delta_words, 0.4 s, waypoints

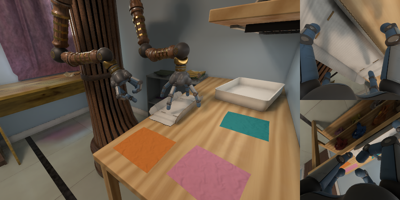R -96 297 704, 52 82 -23, 75 -57 -33, 15, tips 0 0 179, 34 0 132, 0 35 132, -34 0 132. L 162 337 758, 0 100 0, 78 0 -63, 195, tips 0 118 174, 117 0 174, 0 -123 171, -118 0 174. Base. Camera 1178, -1 40 92, 100 4 0

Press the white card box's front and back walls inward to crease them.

R right 0 open 1t500500500i500500500m500500500r500500500 L right 2 down 1 near 2t500500500i500500500m500505503r499500500 B500500500
